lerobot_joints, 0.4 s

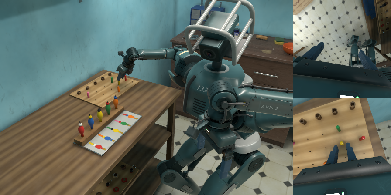R joints 115 116 -108 119 -123 83 58, 300 -600 66, 29 -41 -87, -81 -58 0, 26. L joints 25 127 1 117 133 -98 22, 270 379 281, 0 0 -100, 0 -100 0, 110. Torso joints 243. Base. Camera 611 828 822, -27 -80 -53, -94 33 -2
{"right_j1.pos": 114.9, "right_j2.pos": 116.5, "right_j3.pos": -108.2, "right_j4.pos": 119.1, "right_j5.pos": -122.9, "right_j6.pos": 82.9, "right_j7.pos": 57.6, "right_grip.pos": 23, "left_j1.pos": 24.6, "left_j2.pos": 126.5, "left_j3.pos": 1.2, "left_j4.pos": 117.1, "left_j5.pos": 133.2, "left_j6.pos": -97.8, "left_j7.pos": 22.5, "left_grip.pos": 100, "t1.pos": 243.1, "forward.pos": 0.0, "left.pos": 0.0, "turn_left.pos": 0.0}

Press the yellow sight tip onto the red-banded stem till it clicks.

{"right_j1.pos": 113.6, "right_j2.pos": 114.7, "right_j3.pos": -112.2, "right_j4.pos": 115.5, "right_j5.pos": -124.5, "right_j6.pos": 77.5, "right_j7.pos": 58.6, "right_grip.pos": 23, "left_j1.pos": 24.6, "left_j2.pos": 126.5, "left_j3.pos": 1.2, "left_j4.pos": 117.1, "left_j5.pos": 133.2, "left_j6.pos": -97.8, "left_j7.pos": 22.5, "left_grip.pos": 100, "t1.pos": 243.1, "forward.pos": -0.2, "left.pos": -0.1, "turn_left.pos": 0.0}
